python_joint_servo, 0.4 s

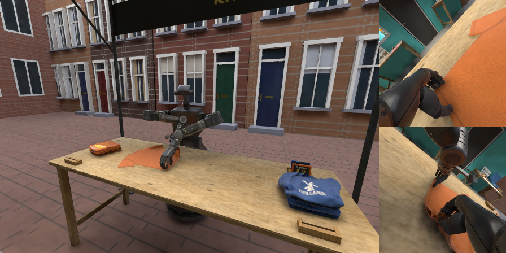R joints 109 0 -96 112 59 -100 117, 411 89 77, 9 -1 -100, 99 -9 9, 0, tips 16 46 121, 21 59 126, 4 56 124, -12 53 121, -28 56 109. L joints 113 32 -120 89 70 -42 57, 628 128 16, 1 0 -100, -97 26 -1, 56, tips 15 -11 124, 21 -82 125, 4 -82 125, -12 -83 121, -28 -85 109. Torso joints 185. Base. Camera 1568 746 545, -88 -41 -22, -42 91 0
right.servo_j([1.899, -0.003, -1.675, 1.963, 1.034, -1.748, 2.034])
right.gripper.move(0.000)
right.move_thumb(0.016, 0.046, 0.121)
right.move_index(0.021, 0.059, 0.126)
right.move_middle(0.004, 0.056, 0.124)
right.move_ring(-0.012, 0.053, 0.121)
right.move_little(-0.028, 0.056, 0.109)
left.servo_j([1.978, 0.551, -2.090, 1.557, 1.222, -0.734, 0.991])
left.gripper.move(0.056)
left.move_thumb(0.015, -0.011, 0.124)
left.move_index(0.021, -0.082, 0.125)
left.move_middle(0.004, -0.082, 0.125)
left.move_ring(-0.012, -0.083, 0.121)
left.move_little(-0.028, -0.085, 0.109)
torso.move(0.185)
base.move(0.000, 0.000, 0.000)

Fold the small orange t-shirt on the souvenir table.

right.servo_j([1.899, -0.003, -1.675, 1.961, 1.035, -1.747, 2.031])
right.move_thumb(0.018, 0.059, 0.115)
right.move_index(0.020, 0.045, 0.120)
right.move_middle(0.004, 0.056, 0.123)
right.move_ring(-0.012, 0.054, 0.122)
left.servo_j([1.972, 0.550, -2.092, 1.553, 1.221, -0.730, 0.990])
left.gripper.move(0.051)
left.move_thumb(0.015, -0.018, 0.124)
left.move_index(0.021, -0.078, 0.125)
left.move_middle(0.004, -0.081, 0.125)
left.move_ring(-0.012, -0.077, 0.121)
left.move_little(-0.028, -0.079, 0.109)
